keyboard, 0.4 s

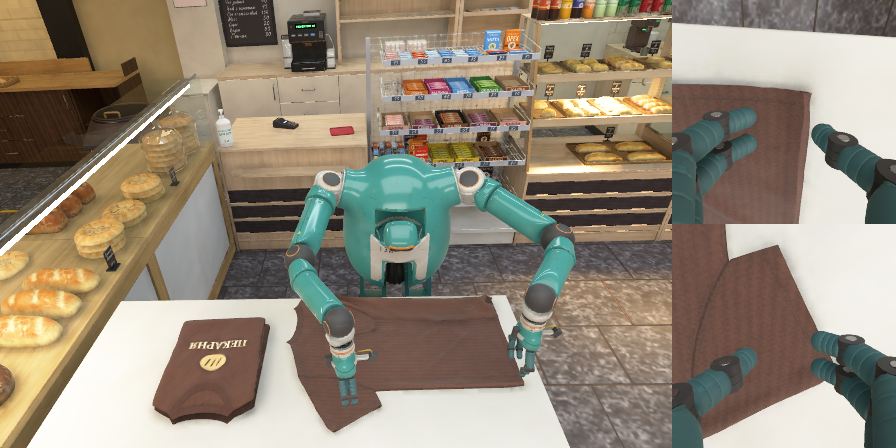R -20 999 748, 6 99 -8, 8 -9 -99, 41, tips 0 -30 146, 12 29 147, -12 29 146. L 449 1002 825, -5 100 0, -3 0 -100, 42, tips 0 30 146, 12 -29 147, -12 -29 146. Base. Camera 1910, -3 54 84, 100 5 0

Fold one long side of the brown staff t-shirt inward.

R> d7 f15 s11 i1 q15 j4 L> a2 f14 s5 l1 x1
